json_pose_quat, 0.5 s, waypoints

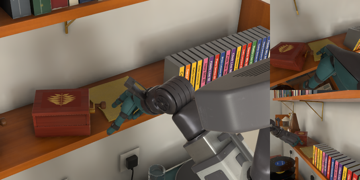R 320 509 48, -14 65 -75, 99 15 -6, 65, tips 15 -10 122, 16 103 119, 6 36 87, -9 32 78, -19 33 71. Camera -572 284 752, 81 15 -56, 20 -98 1
{"arm": {"position": [0.320, 0.509, 0.048], "rotation": [0.288, -0.615, -0.703, -0.211], "gripper": 0.065, "thumb": [0.015, -0.010, 0.122], "index": [0.016, 0.103, 0.119], "middle": [0.006, 0.036, 0.087], "ring": [-0.009, 0.032, 0.078], "little": [-0.019, 0.033, 0.071]}}

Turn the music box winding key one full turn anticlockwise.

{"arm": {"position": [0.324, 0.532, 0.021], "rotation": [0.288, -0.617, -0.702, -0.212], "middle": [0.006, 0.037, 0.087], "ring": [-0.009, 0.031, 0.078], "little": [-0.018, 0.033, 0.071]}}
